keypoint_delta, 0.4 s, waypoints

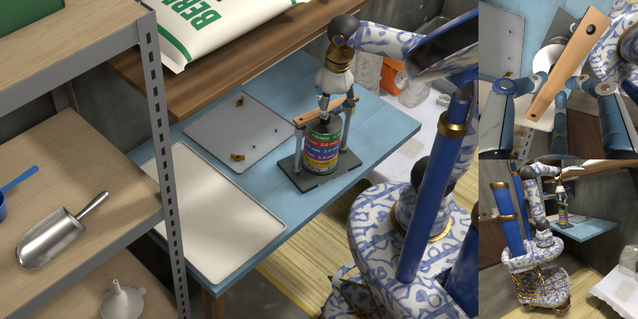R 221 1111 1180, -3 100 7, 51 7 -85, 24, tips 0 -25 147, 13 12 144, -13 12 143. Base. Camera 2091, 0 74 67, 100 0 0

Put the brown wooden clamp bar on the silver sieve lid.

R500510500508501488493499512t500513495i497493497m503492497 B500500500
